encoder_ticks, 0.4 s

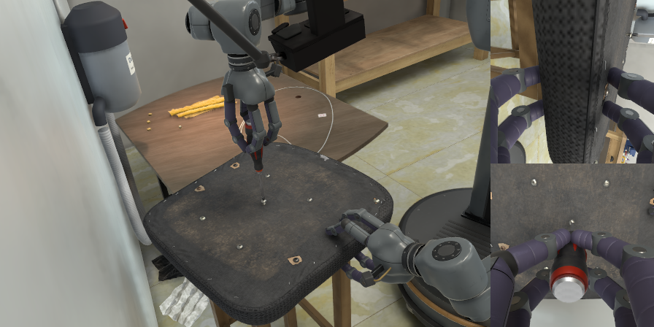R joints 74 54 -66 76 -102 98 113, 679 -324 374, 0 0 -100, 6 100 0, 0, tips 23 -10 175, 22 8 174, -22 7 174, -22 -10 174. L joints 39 15 -51 49 -69 67 -100, 647 -111 167, -11 -90 -42, -4 -42 91, 63, tips 22 46 175, 22 -37 175, -22 -37 175, -22 45 175. Torso joints 525. Camera 1243 319 873, -53 -65 -54, -71 69 -14
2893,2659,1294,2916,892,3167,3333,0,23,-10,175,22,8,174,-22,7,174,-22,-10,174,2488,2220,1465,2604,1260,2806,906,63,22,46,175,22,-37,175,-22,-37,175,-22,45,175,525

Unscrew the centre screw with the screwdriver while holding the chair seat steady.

2874,2654,1320,2916,876,3175,3865,0,22,0,171,23,-8,167,-21,-7,167,-21,7,167,2492,2222,1460,2607,1251,2803,911,49,22,15,166,24,6,158,-20,8,155,-20,-3,161,525
